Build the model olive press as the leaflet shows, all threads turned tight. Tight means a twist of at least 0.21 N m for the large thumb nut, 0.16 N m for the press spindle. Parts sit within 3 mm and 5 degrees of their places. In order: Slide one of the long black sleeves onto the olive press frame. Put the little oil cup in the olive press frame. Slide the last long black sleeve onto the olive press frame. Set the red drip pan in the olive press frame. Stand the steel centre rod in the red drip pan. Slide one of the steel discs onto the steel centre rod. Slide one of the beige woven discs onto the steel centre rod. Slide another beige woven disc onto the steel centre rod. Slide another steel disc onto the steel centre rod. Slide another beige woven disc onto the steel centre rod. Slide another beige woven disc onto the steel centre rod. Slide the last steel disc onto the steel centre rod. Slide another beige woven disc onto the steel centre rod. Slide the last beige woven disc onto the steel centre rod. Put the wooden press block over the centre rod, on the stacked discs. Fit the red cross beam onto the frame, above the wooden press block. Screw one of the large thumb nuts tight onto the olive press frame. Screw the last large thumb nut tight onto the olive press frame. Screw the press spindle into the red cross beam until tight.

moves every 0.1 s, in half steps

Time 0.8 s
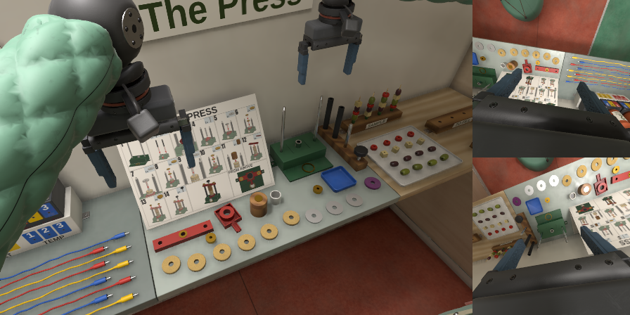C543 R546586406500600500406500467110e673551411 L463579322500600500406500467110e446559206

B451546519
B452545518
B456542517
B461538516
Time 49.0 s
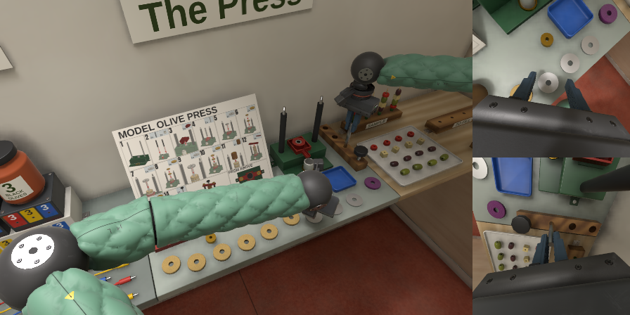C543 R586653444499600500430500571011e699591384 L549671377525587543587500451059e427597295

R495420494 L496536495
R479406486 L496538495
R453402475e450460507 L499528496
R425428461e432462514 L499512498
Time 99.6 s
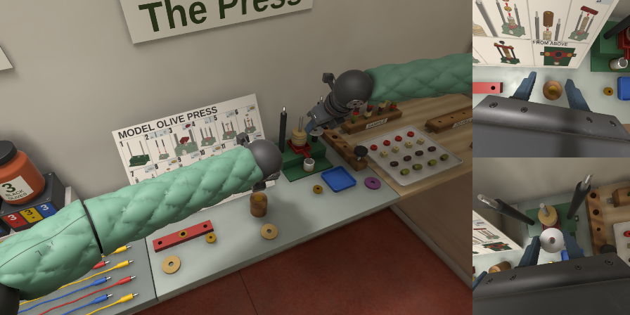C543 R550637429478587545590500544045e688572382 L500654385489586549598500521058e419584274

R469458539501510502500e447488513 L401520412500510500500e431546376
R483474523501508502500 L401518409500510500500e438550369
R494486509 L402516411500512500500e447554367
L405516414498512501500e457552367
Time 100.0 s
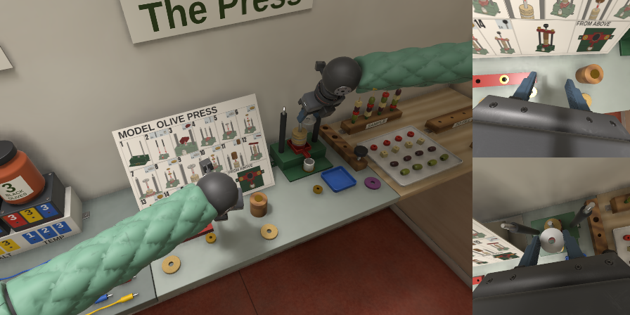C543 R547633433480587546592500540045e681569382 L479659366494586550599500513058e406593245

L402518414498510501500e465558364
L402520414498510501500e473560362
L404518417500510500500e484560366
L412518421500510500500e493556375
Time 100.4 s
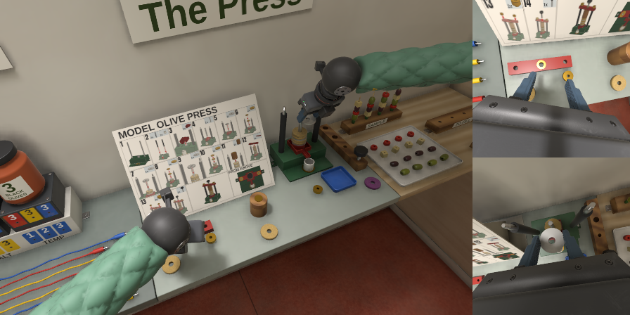C543 R546633433480587546592500540045e681569382 L459663348497586551600500505058e400605214

R504498499 L426522433498508501500
L445524451498506501500
L469524473
L489522488500502500500
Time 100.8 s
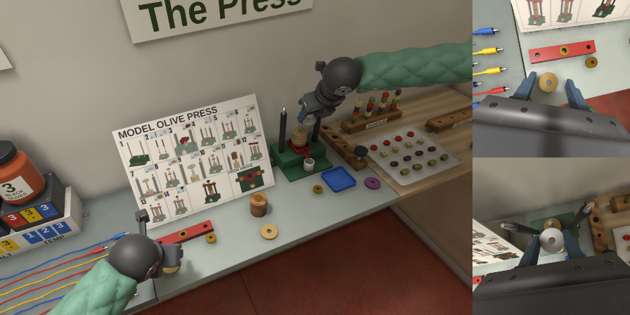C543 R547633433480587546592500540045e681569382 L449668340499586550600500501058e401615196

L500514497
hold
hold
hold
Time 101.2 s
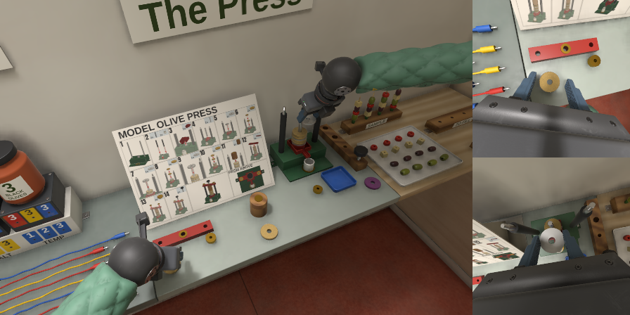C543 R547633433480587546592500540045e681569382 L448670339500586550600500501058e401616195

hold
hold
R504498499 L506496501
R507498500
hold
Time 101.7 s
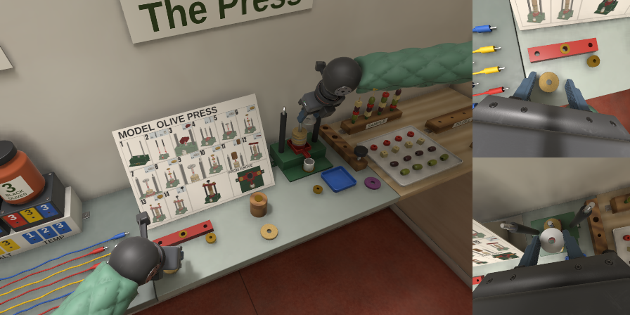C543 R547633433480587546592500540045e682569382 L449670340500586550600500501058e401615196

L504496499
hold
hold
R488498534 L502496499
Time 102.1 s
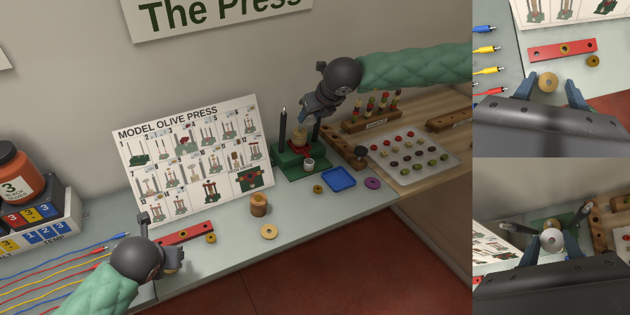C543 R547633433480587546592500540045e682569382 L449670340500586550600500501058e401615196

R476502561
R480506550
R493506520
R503508500
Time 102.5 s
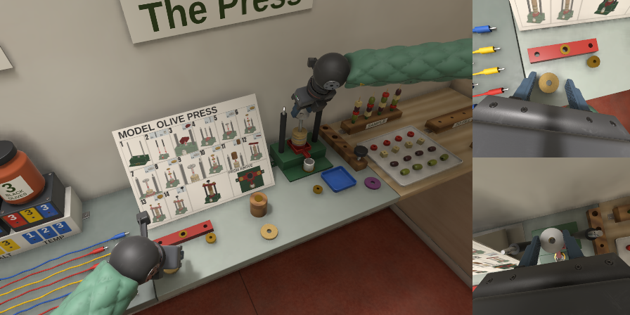C543 R543635443480587546592500540045e677571385 L449670340500587550600500501058e401615196

R506512495
R505522496e486510508
R503534500e483514510
R503550500e484522515
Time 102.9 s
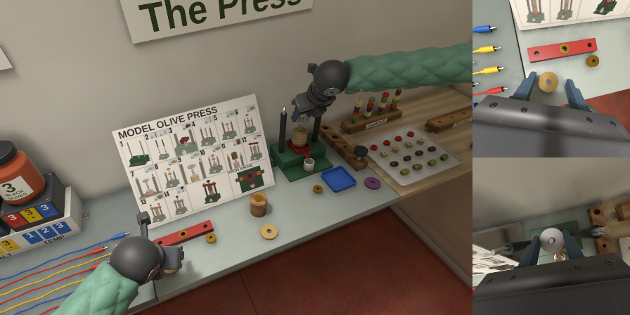C543 R543640442480587546592500540045e676573386 L449670340500586550600500501058e401615196

R503556500e485528516
R503546498
R503528498
R503510498
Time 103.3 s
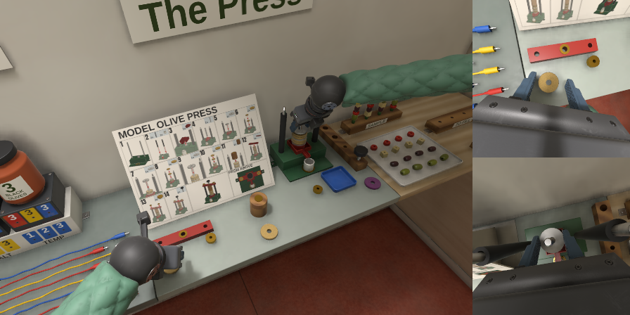C543 R543649442480587546592500540045e676576387 L449670340500586550600500501058e401615196

hold
hold
hold
R503498498500500500513
hold
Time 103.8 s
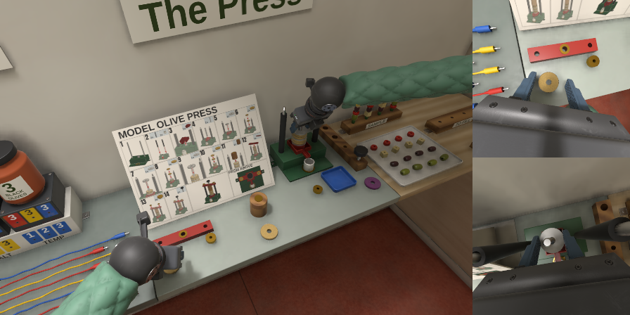C543 R543650442480587546592500540045e676577388 L449670340500586550600500501058e401615196

hold
R503496500
R505494494
R510488480
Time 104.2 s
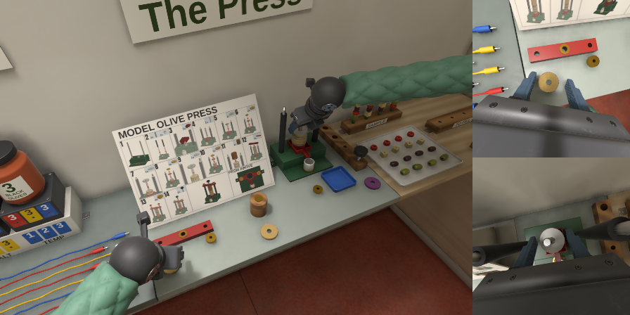C543 R544650442480587546592500540058e676577387 L449670340500586550600500501058e401615196

R508484454500498500500
R502482423500494500500e502486493
R487492400500490500500e492484496
R467508387500484500500e474490502
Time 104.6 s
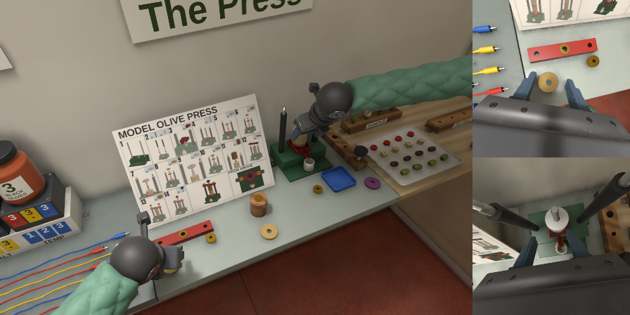C543 R543647428478586545590500543058e678573385 L449670340500586550600500501058e401615195

R453524385500482500500e457498510
R447532384500482500500e445502514
R447530387498482501500e442500513
R449530386498480501500e435502514
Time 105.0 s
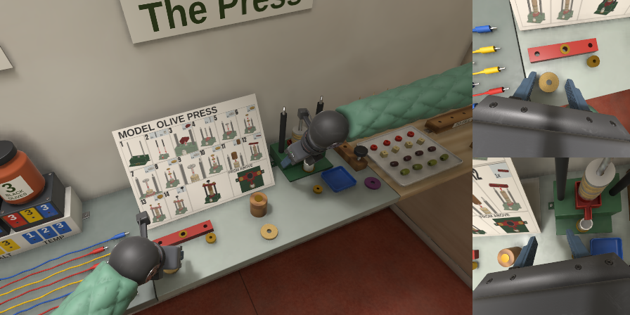C543 R532654404473586542584500555058e670572387 L449670340500586550600500501058e401615196

R449528386500480500500e430502513
R447530384500480500500e422504514
R449528386498482501500e418506512
R450528387498482501500e414506510
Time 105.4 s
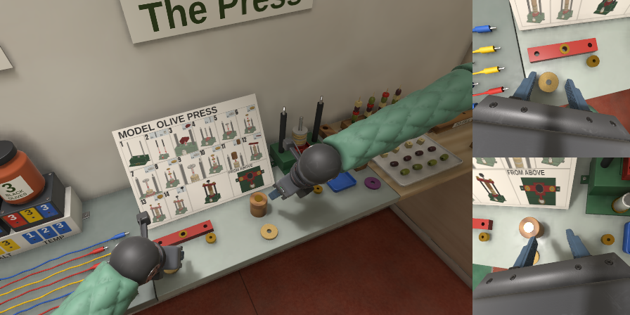C543 R521660380467586538575500566058e655571388 L449670340500586550600500501058e401615196

R458528404500484500500e420510508
R469532426500488500500e433516508
R481530452498492501500e452520509
R493526478
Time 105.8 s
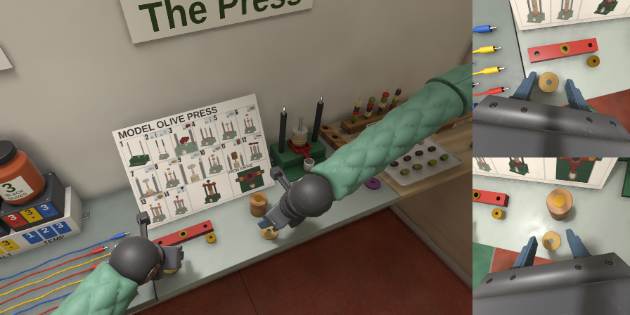C543 R514667364464586535569500572058e643572389 L449670340500586550600500501058e401615196

R500518493
hold
hold
hold
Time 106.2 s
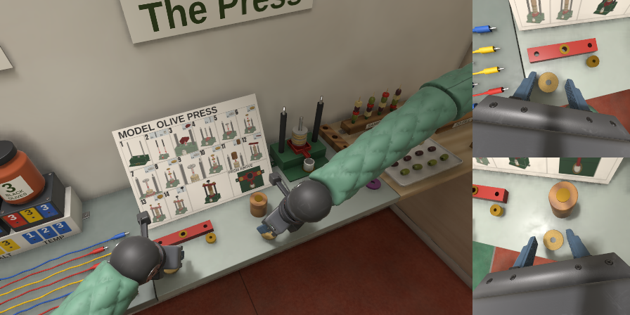C543 R514670364464587534569500572058e641574390 L449670340500586550600500501058e401615196

hold
hold
R504508499
R504520499
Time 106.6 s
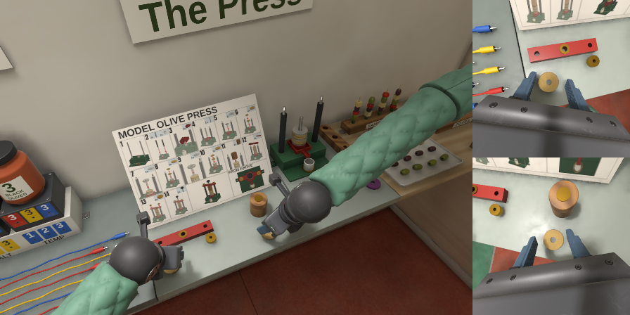C543 R514671363464587534569500572058e641574390 L449670340500586550600500501058e401615196

R502532499
R502538499e476528508
R503534498
R503520498
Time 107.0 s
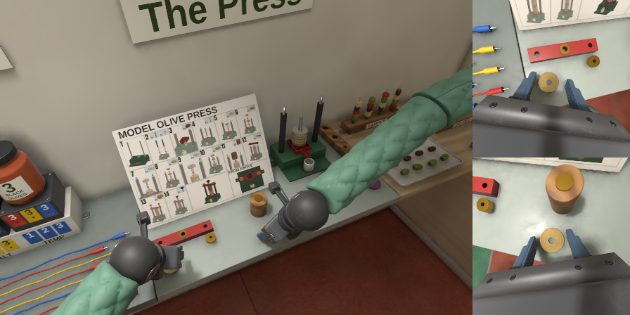C543 R513678363464587534569500572058e639579392 L449670340500586550600500501058e401615196

R503508498500500500500
hold
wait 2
R502496499500500500484
hold
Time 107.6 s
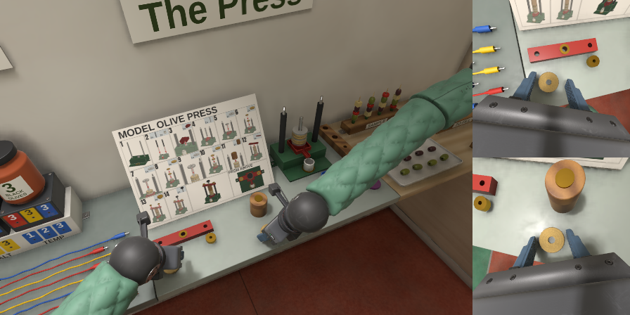C543 R514679363464587534569500572058e638580392 L449670340500586550600500501058e401615196

hold
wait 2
R502498499500500500492
R506492505 L502502499
R514484515500502500500 L502512499
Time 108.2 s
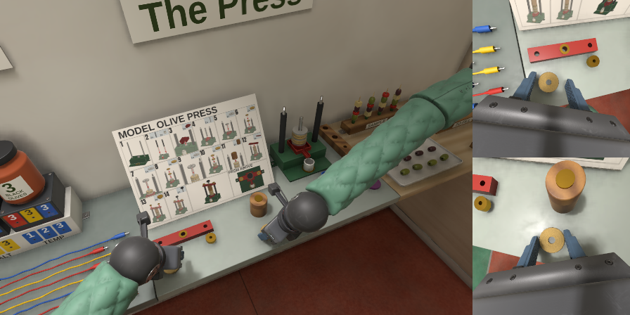C543 R514679364464587534569500572049e639579392 L449670340500586550600500501058e401615196

R524466532500504500500 L503524498
R537446552500508500500e557478492 L503536498
R547430572500510500500e573472487 L503536498
R554422582500512500500e581474484 L504526499
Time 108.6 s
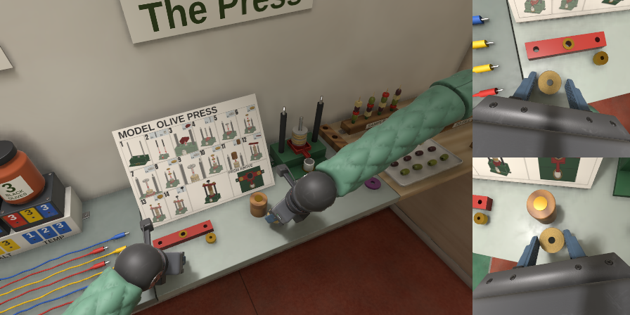C543 R520669374466587536572500569049e651575390 L449677340500586550600500501058e400617196

R557418585500512500500e582478483 L502514499
R558414589501512502500e580480480
R556418588500512500500e571486481
R556418588502512499500e564488482
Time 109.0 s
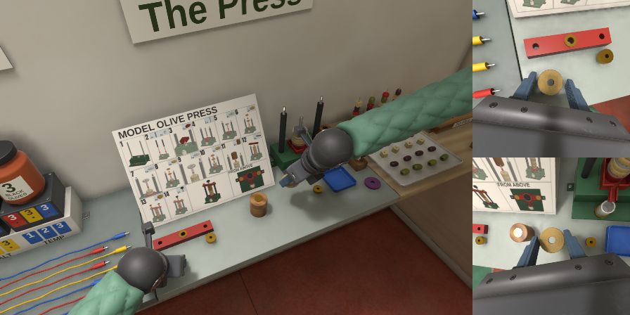C543 R531653392469587539578500563049e669570386 L449679339500586550600500501058e400617196

R558418589502512499500e557492482
R555424589500512500500e548496484
R551430600500514500500e537502489
R543446606500514500500e522506496
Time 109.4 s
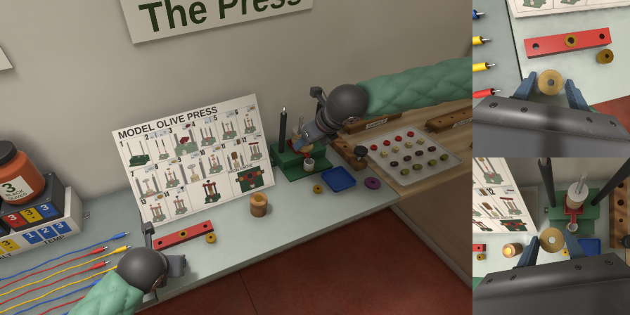C543 R542637412472587541583500556049e682568382 L449679339500586550600500501058e400617196

R533466600503512500500e505510504 L503496500
R524482587503508500500e496512508
R515490566503506500500
R508496544500504500500
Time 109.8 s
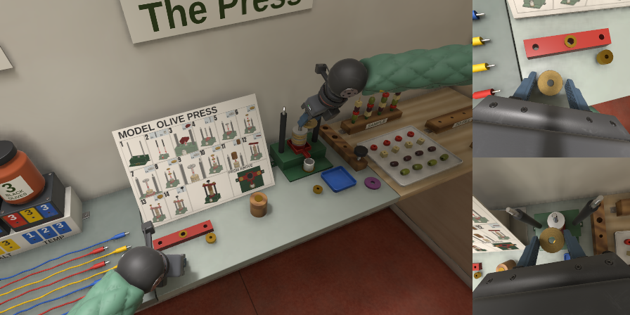C543 R547633431475587543587500550049e684570382 L449679340500586550600500501058e400617196

R506498521500502500500
R503498508
hold
hold
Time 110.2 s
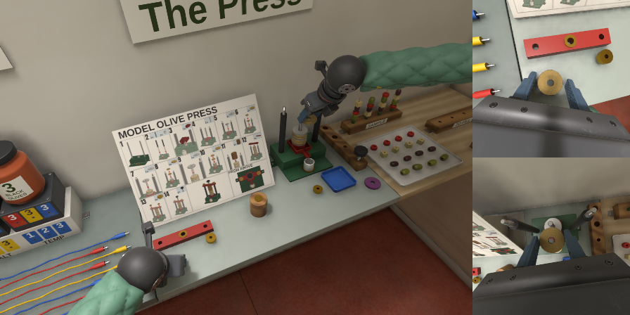C543 R547633434476587543587500549049e684570382 L449679340500586550600500501058e400617196

hold
hold
hold
R500496497
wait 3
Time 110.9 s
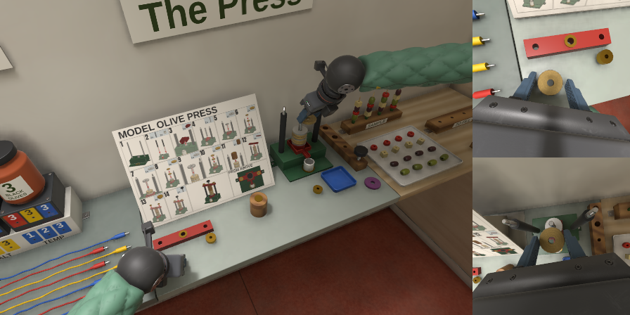C543 R547633433476587543587500549049e683570382 L449679340500586550600500501058e400617196

R490500530
R479502559
R482506549
R494506519
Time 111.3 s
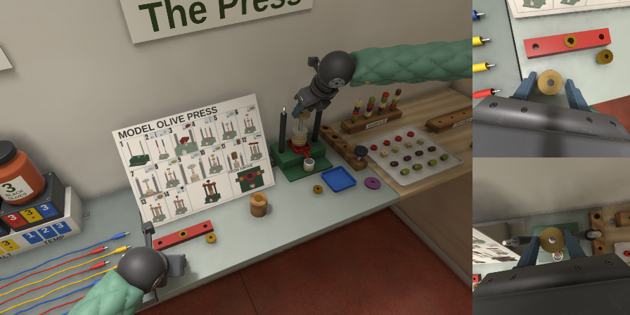C543 R543634442476587543587500549049e679572385 L449679340500586550600500501058e400617196

R503508500e486502505
R506512495
R505522496
R503534500
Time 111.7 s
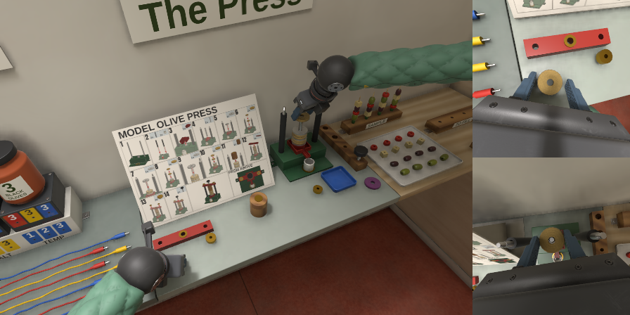C543 R543637441476587544587500549049e679573385 L449679339500586550600500501058e400617196

R501546502
R502552499
R503542498
R503524498
